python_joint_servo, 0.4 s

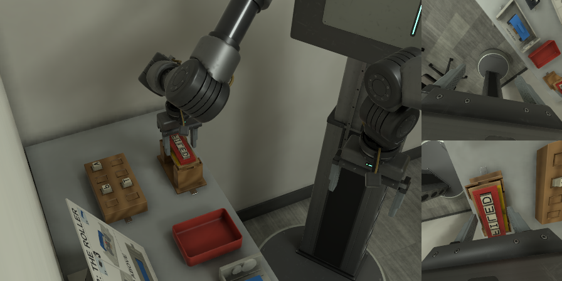R joints 64 -6 129 116 63 -41 105, 241 -408 878, 0 0 -100, 83 -56 0, 66. L joints 99 14 -108 130 -72 -3 -156, 371 112 1120, 0 0 -100, 0 -100 0, 110. Torso joints 944. Base. Camera 1111 214 1905, -62 -38 -68, -53 85 2
right.servo_j([1.114, -0.099, 2.251, 2.027, 1.100, -0.715, 1.825])
right.gripper.move(0.066)
left.servo_j([1.726, 0.244, -1.884, 2.273, -1.263, -0.059, -2.715])
left.gripper.move(0.110)
torso.move(0.944)
base.move(0.000, 0.000, 0.000)

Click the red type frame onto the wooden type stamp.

right.servo_j([1.173, -0.075, 2.233, 2.126, 1.175, -0.690, 1.692])
